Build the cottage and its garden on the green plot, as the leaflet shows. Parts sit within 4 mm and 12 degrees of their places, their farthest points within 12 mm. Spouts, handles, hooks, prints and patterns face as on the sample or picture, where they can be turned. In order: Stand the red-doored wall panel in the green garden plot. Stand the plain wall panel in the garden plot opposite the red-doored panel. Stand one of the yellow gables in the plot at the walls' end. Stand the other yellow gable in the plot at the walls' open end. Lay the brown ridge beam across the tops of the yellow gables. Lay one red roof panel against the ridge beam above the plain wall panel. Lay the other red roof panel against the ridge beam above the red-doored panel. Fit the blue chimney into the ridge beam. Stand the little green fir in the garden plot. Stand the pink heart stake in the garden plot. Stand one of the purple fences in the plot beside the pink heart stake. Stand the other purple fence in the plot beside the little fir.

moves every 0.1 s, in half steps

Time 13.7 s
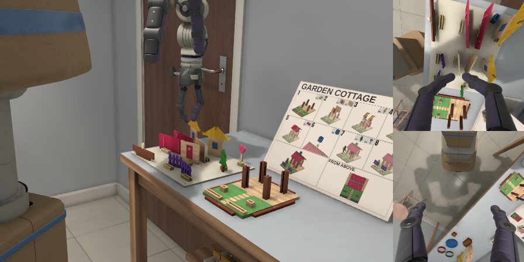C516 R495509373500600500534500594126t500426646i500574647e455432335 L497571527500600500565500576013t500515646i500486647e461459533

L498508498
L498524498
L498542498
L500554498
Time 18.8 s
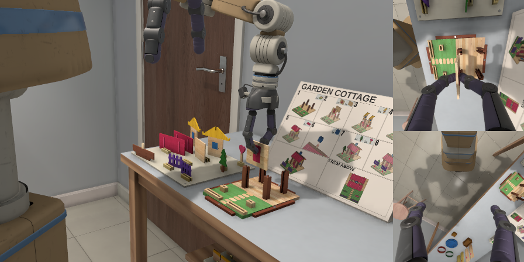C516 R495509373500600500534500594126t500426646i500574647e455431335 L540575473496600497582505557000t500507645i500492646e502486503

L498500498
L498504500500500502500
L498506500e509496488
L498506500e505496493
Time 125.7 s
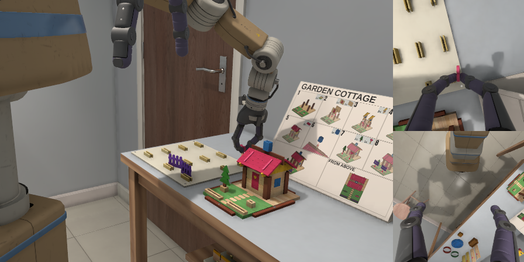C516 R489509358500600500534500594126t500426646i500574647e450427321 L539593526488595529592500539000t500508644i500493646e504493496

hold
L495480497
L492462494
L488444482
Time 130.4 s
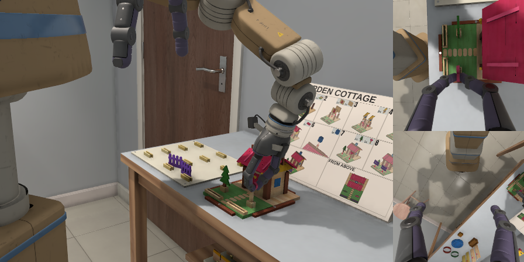C516 R489509358500600500534500594126t500426646i500574647e450427321 L536591453477595522581506559000t500508644i500493646e512491456

L494510499
L494510501
L494510501
L496508499
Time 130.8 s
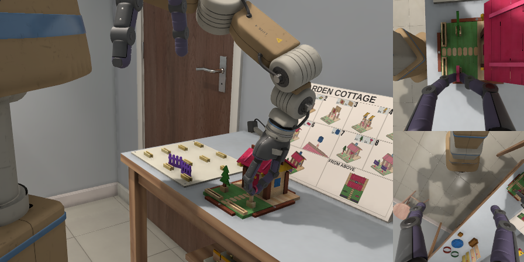C516 R489509358500600500534500594126t500426646i500574647e450427321 L536593453478595522581506559000t500507644i500493645e511493454

hold
hold
hold
L493502504t500482491i500530482
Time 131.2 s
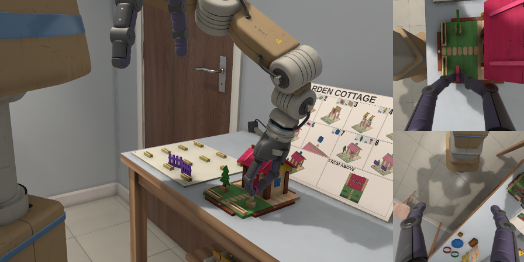C516 R489509358500600500534500594126t500426646i500574647e450427321 L536593453478595522581505559000t500507644i500493645e511494453

L493498504t500494497i500511495
Lt500501500i500499500
Lt500503500i500497500
hold
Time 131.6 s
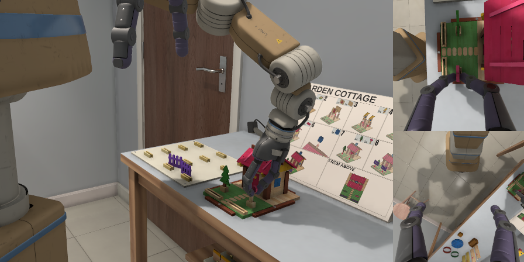C516 R490509358500600500534500594126t500426646i500574647e450427321 L536594453478595522581506559004t500510645i500490646e511493454

hold
hold
L492478502i500499500
L491460504
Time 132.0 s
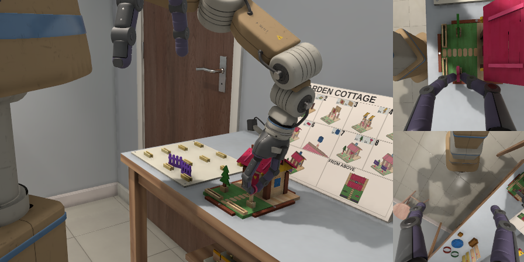C516 R489509358500600500534500594126t500426646i500574647e450427321 L536591453478595522581505559005t500511645i500489646e512492456

L481450517
L470448529498500500500t500501500i500498500
L462460539488500492500t500503501i500498501
L457474547478502484500i500497501
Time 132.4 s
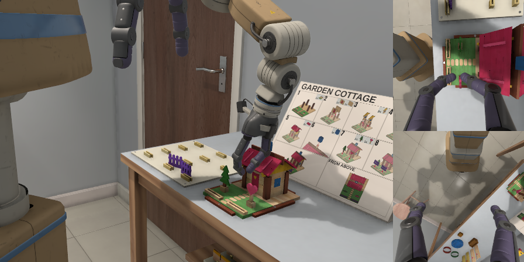C516 R490509358500600500534500594126t500426646i500574647e450427321 L530583460482597516581505558009t500513645i500487646e513482474

L451482554473502480500t500503501
L445492558470502478500
L438498563468502478500
L434504568469504480500
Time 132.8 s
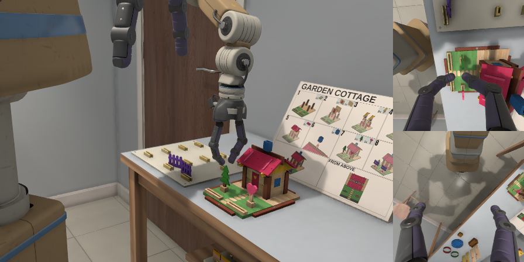C516 R489509359500600500534500594126t500426646i500574647e450427321 L519582473499600494583504556012t500515646i500486647e499479509

L432506573470502478500
L432506573470502478500
L436508570468502478500
L441510567470502478500
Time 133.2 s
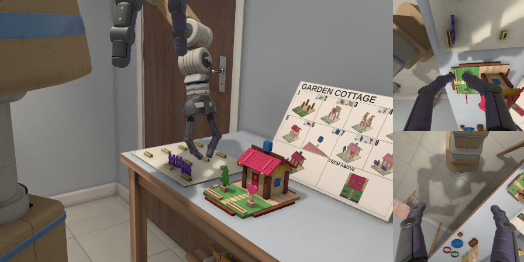C516 R489509359500600500534500594126t500426646i500574647e450427321 L507584486513596475584503554012t500515646i500486647e470477531

L445510564470502478500
L453510556470502478500e458480516
L462514548480502482500e494488501
L464516541487502489500e512500497
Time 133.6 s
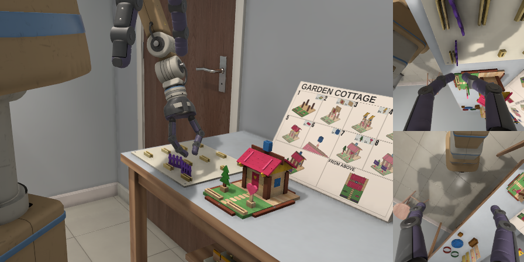C516 R489509358500600500534500594126t500426646i500574647e450427321 L497587499527586456585500552012t500515646i500486647e459473535

L474520529e523514495
L483522516e527516492
L491512506e520512496
hold
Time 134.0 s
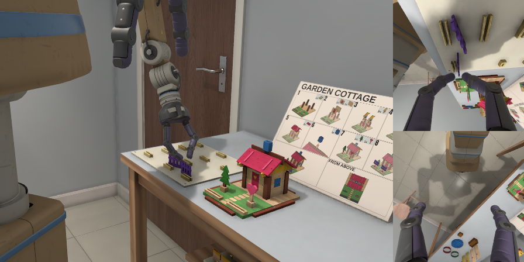C516 R489509358500600500534500594126t500426646i500574647e450427321 L494591503527585455586500552012t500515646i500486647e463475534

hold
hold
L498498498
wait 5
L500498498
hold
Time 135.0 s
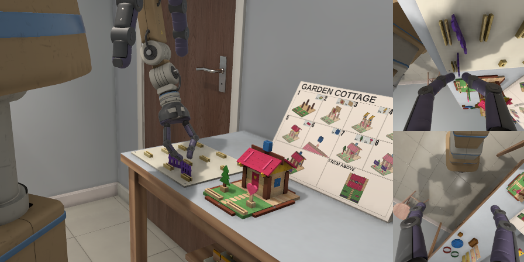C516 R489509358500600500534500594126t500426646i500574647e450427321 L494591502527585455586500552012t500515646i500486647e463475534

hold
hold
L500508498
L499520496
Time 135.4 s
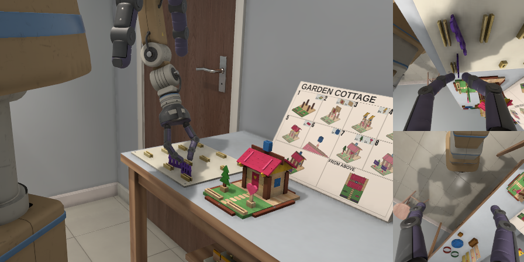C516 R489509358500600500534500594126t500426646i500574647e450427321 L495593502527585455586500552012t500515646i500486647e464476533

L499526496
L500524498
L498512500
hold
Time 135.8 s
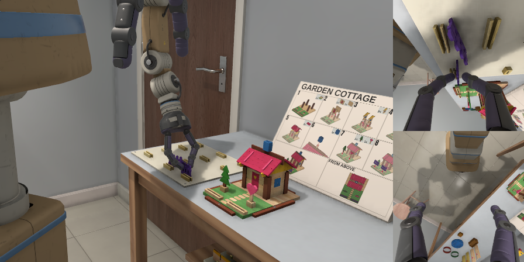C516 R490509358500600500534500594126t500426646i500574647e450427321 L495597502527585455586500552012t500515646i500486647e469481531

hold
hold
L498498498t500496500i500505500
hold
Li500505500
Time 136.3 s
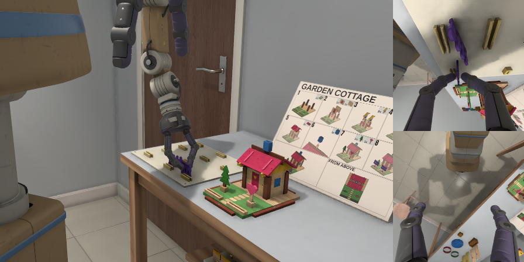C516 R489509358500600500534500594126t500426646i500574647e450427321 L495598502527585455586500552007t500512646i500488647e469481531

Lt500496501i500506500
Lt500496501i500505500
L498496498t500495500i500505500
Lt500495497i500509496
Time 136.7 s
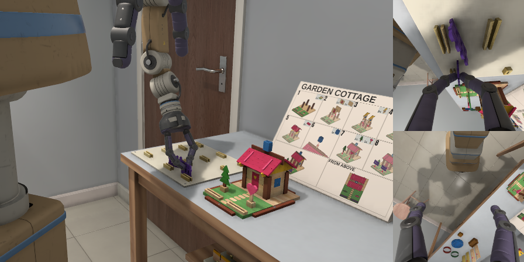C516 R489509358500600500534500594126t500426646i500574647e450427321 L495597502527585455586500552001t500509647i500491648e469481531

Lt500485491i500525485
Lt500476484i500537473
Lt500474483i500538472
Lt500474484
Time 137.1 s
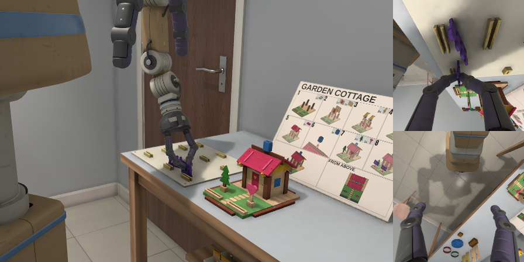C516 R489509358500600500534500594126t500426646i500574647e450427321 L495597502527585455586500552000t500507645i500494646e469481531

hold
Lt500475485
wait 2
L504486489
L511476477
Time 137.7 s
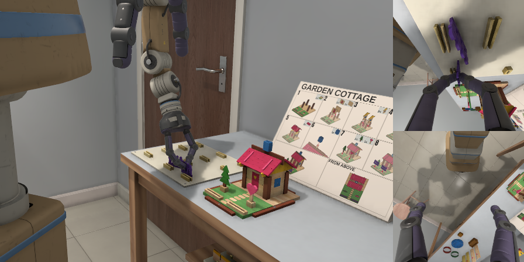C516 R489509358500600500534500594126t500426646i500574647e450427321 L495597501528585455585500552000t500507645i500493646e468480532

L523472456
L535472439498500502500
L542474425
L547476418498498502500
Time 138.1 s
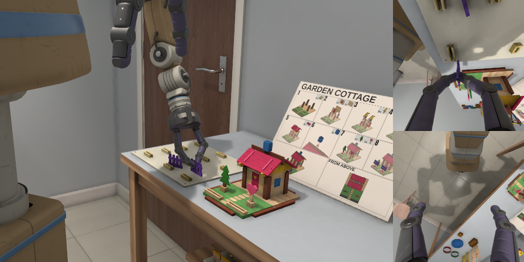C516 R489509358500600500534500594126t500426646i500574647e450427321 L501592491527585454585501552000t500507645i500493646e468478532

L550478413498498502500
L550480413498498502500
L550480415498498502500
L548484415e541524474
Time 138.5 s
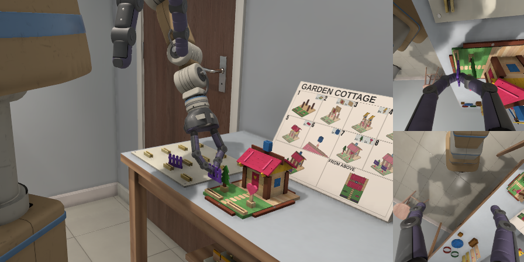C516 R489509358500600500534500594126t500426646i500574647e450427321 L514587470526585454584503553000t500507645i500493646e476481528

L542492423498498502500
L536500432
L531508448
L522518460500500500500
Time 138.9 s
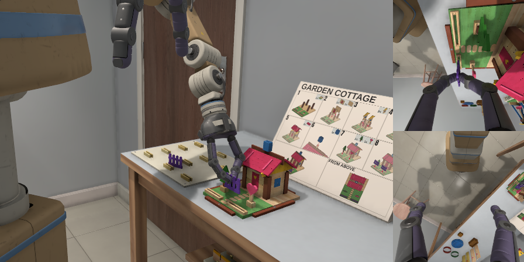C516 R489509358500600500534500594126t500426646i500574647e450427321 L522588457525585453584505554000t500507645i500493646e484487521

L513524475
L504526489
L497516497
hold
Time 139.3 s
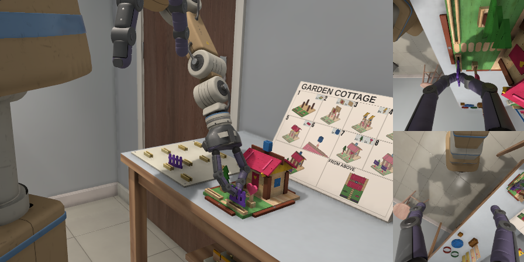C516 R489509358500600500534500594126t500426646i500574647e450427321 L525593452525585453584505554000t500507645i500493646e488492517

hold
hold
hold
L498502498
L500506498
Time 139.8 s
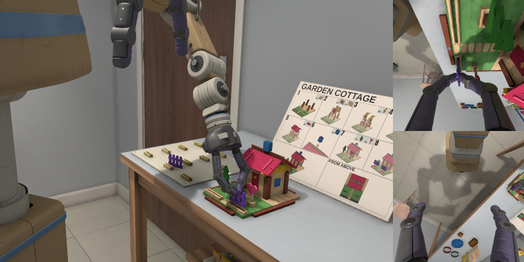C516 R489509358500600500534500594126t500426646i500574647e450427321 L525594452525585453584505554000t500507645i500493646e488492517

L498510498
L498508498
L498504498
hold
